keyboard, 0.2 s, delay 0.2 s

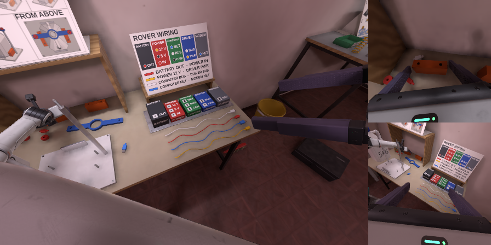R 185 198 211, -59 59 55, 66 -4 75, 128. L -700 568 491, -54 64 55, 71 0 70, 124. Base. Head 16 52. Camera 613, 0 78 62, 100 0 0

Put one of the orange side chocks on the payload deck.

L> a2 f6 w3
